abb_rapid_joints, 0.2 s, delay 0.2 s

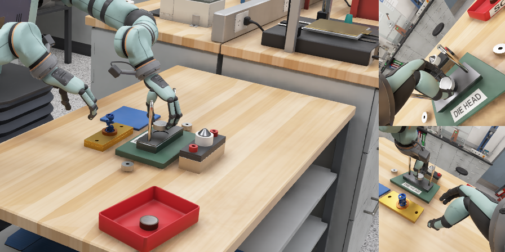R joints 45 66 -30 132 75 -84 99, 475 -163 113, 0 39 -92, 100 0 0, 54, tips 12 6 105, 18 73 106, 3 72 105. L joints 81 22 -59 79 66 -99 98, 610 -22 69, 0 0 -100, -100 1 0, 30, tips 13 -16 104, 18 -59 105, 3 -58 105. Torso joints 189. Base. Camera 1242 -1230 619, -39 84 -38, 89 45 8
T_ROB_R: MoveAbsJ [44.8,65.6,-30.4,131.7,75.4,-83.7,98.9], vmax, fine, tool0;
T_ROB_R: g_MoveTo 54.5;
T_ROB_R: Set_thumb [12.5,5.5,104.7];
T_ROB_R: Set_index [17.8,72.7,105.6];
T_ROB_R: Set_middle [3.2,72.5,105.2];
T_ROB_L: MoveAbsJ [80.7,22.3,-59.0,79.5,66.0,-99.5,98.4], vmax, fine, tool0;
T_ROB_L: g_MoveTo 29.8;
T_ROB_L: Set_thumb [13.2,-16.3,104.5];
T_ROB_L: Set_index [17.8,-59.3,105.1];
T_ROB_L: Set_middle [3.4,-58.0,105.1];
Set_torso [189.5];
Set_base [0.0,0.0,0.0];

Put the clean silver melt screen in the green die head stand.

T_ROB_R: MoveAbsJ [44.8,65.6,-30.4,131.6,75.4,-83.7,98.9], vmax, fine, tool0;
T_ROB_R: g_MoveTo 54.8;
T_ROB_R: Set_thumb [12.6,5.2,104.7];
T_ROB_R: Set_index [17.8,72.8,105.6];
T_ROB_R: Set_middle [3.3,72.7,105.2];
T_ROB_L: MoveAbsJ [80.5,22.1,-59.2,79.3,65.5,-99.1,98.3], vmax, fine, tool0;
T_ROB_L: g_MoveTo 15.0;
T_ROB_L: Set_thumb [14.2,-29.3,101.5];
T_ROB_L: Set_index [17.8,-52.7,104.2];
T_ROB_L: Set_middle [3.8,-54.0,104.0];
Set_base [0.0,-0.1,0.0];
